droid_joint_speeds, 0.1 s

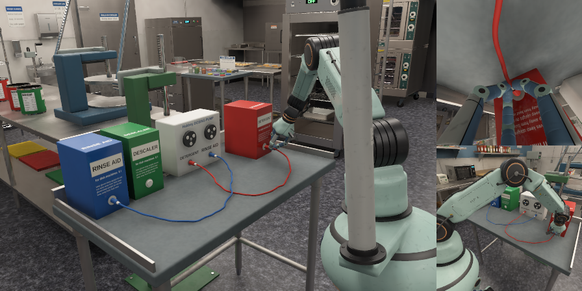R joints 42 47 80 44 35 -111, 534 -395 52, 45 3 -89, 72 58 38, 0, tips 0 -5 146, 10 8 146, -6 0 142. Torso joints 279. Base. Camera -312 860 576, 65 -69 -32, -73 -68 -3

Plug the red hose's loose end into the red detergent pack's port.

[-0.12, 0.17, -0.37, -0.26, 0.09, 0.40, 0.68, 0.000, 0.000, 0.000, 0.000, 0.000, 0.000, 0.000, 0.000, 0.000, 0.000, -0.004, 0.001, -0.01]
